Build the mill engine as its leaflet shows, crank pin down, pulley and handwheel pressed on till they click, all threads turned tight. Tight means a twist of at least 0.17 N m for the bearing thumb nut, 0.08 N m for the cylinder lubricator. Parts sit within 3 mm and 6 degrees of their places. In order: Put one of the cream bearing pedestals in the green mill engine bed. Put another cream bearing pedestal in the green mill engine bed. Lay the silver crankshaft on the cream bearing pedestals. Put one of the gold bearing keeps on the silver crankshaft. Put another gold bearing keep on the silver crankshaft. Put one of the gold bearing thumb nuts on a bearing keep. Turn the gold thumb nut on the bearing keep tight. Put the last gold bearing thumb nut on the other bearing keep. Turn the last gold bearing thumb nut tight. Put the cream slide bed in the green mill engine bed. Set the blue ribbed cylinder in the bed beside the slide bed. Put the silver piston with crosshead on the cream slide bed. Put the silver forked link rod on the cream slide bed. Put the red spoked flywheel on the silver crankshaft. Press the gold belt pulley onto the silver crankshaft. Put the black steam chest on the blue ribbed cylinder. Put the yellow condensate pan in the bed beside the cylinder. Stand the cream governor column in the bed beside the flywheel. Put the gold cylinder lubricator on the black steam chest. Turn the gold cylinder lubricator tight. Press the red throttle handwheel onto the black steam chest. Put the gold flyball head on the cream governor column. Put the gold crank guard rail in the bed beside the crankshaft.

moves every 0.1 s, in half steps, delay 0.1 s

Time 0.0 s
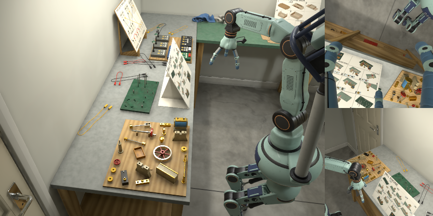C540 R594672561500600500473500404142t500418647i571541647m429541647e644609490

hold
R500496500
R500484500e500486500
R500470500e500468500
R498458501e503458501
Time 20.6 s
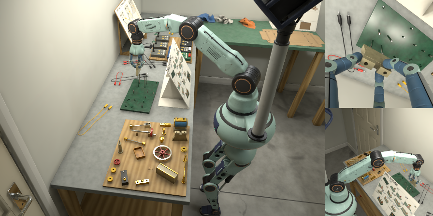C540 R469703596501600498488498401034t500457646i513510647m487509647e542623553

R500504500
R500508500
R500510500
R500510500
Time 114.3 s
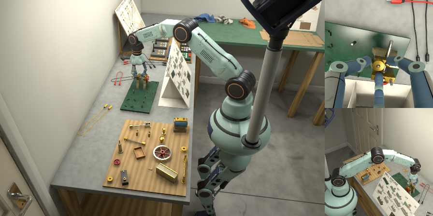C540 R468718592500600500539500592034t500475647i522512646m479513647e534622546

R500500500500396500500
R500500500500396500500
R500500500499396498500
R500500500501394498500
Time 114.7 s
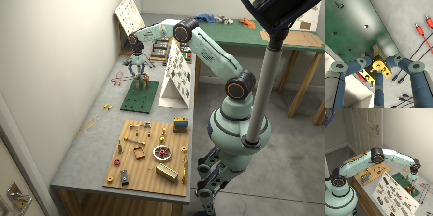C540 R468718592500600500461500592034t500475647i522512646m479513647e534622546

R500500500500394500500
R500500500500394500500
R500500500500396500500
R500500500500394500500
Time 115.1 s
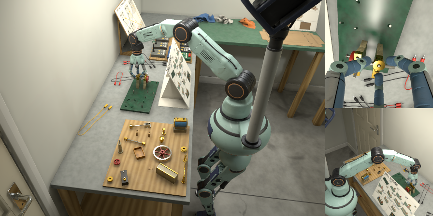C540 R468718592500600500407500536034t500475647i522512646m479513647e534622546

R500500500502394499500
R500500500502396499500
R500500500500396500500
R500500500500396500500
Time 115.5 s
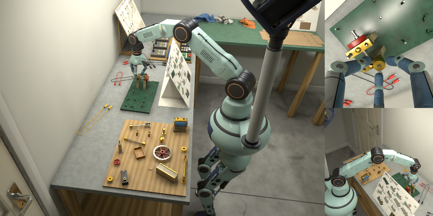C540 R468718592500600500409500458034t500475647i522512646m479513647e534622546

R500500500502396499500
R500500500502396499500
R502500499500394500500
R502500499500394500500
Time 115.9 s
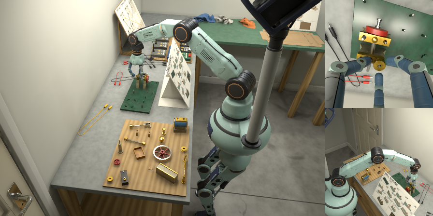C540 R468718592500600500476500403034t500475647i522512646m479513647e534622546

R500500500502396499500
R500500500502408499500
R500500500500428500500
R500500500500454500500
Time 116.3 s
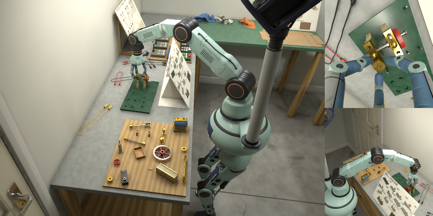C540 R469718592500600500541500409034t500475647i522512646m479513647e534622546

R500500500500480500500
hold
hold
Rt500505500i496498500m504497500
hold
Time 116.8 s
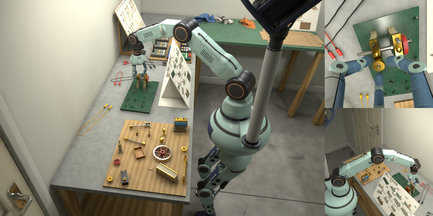C540 R469718592500600500559500419034t500475647i522512646m479513647e534622546

Rt500505500i496498500m504497500
Rt500505500i496498500m504497500
Rt500505500i496498500m504498500
Rt500501500i496498500m502499500
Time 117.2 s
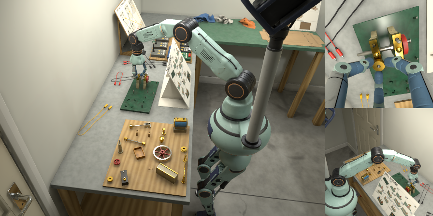C540 R469718592500600500559500419023t500481647i517510646m483510647e535622546

Rt500500499i496498500m500500499
Rt500505498i496498498m505497497
Rt500510496i492496495m511494495
Rt500510496i491495495m512494495
Rm511494495
R500502500t500506498i495497498m507495497
R500502500500506500500
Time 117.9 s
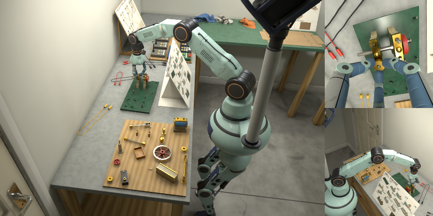C540 R468718592500600500559500419017t500483646i514508646m485509646e535622546

R500502500500526500500
R500502500500552500500
R500502500500578500500
R500502500500596500500
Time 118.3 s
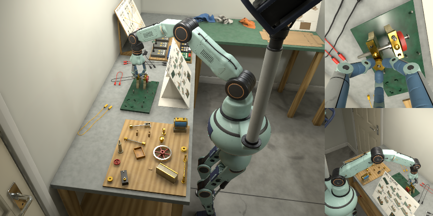C540 R469718592500600500541500409017t500484647i514507646m485509646e535622546

R500502500498606501500
R500504500498608501500i494499497m506494497
R500504500498608501500
R500504500500608500500
